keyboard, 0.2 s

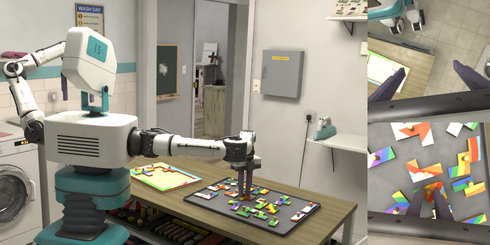R 283 669 1611, 0 100 0, 92 0 39, 26. L -494 291 1818, 0 100 0, -97 0 26, 128. Base. Camera 697, 0 21 98, 100 -2 0

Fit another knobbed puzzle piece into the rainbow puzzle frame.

R> x26
